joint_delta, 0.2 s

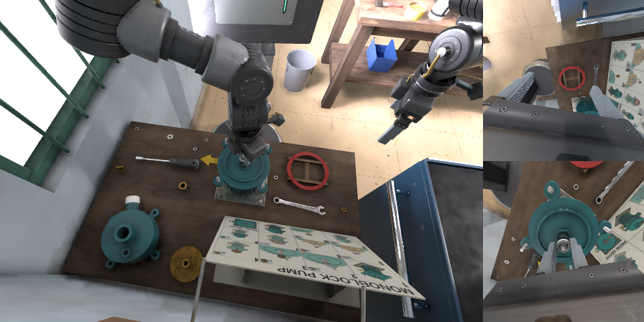R joints 106 1 -115 102 -63 11 -117, 467 -23 178, 0 -1 -100, 80 60 0, 27. L joints 128 50 -120 127 -76 19 43, 424 337 295, 0 0 -100, 87 -50 0, 110. Torso joints 783. Base. Camera 770 -37 758, -45 1 -89, -1 100 1

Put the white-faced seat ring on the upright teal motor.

R493499496497503494498473 B500500500
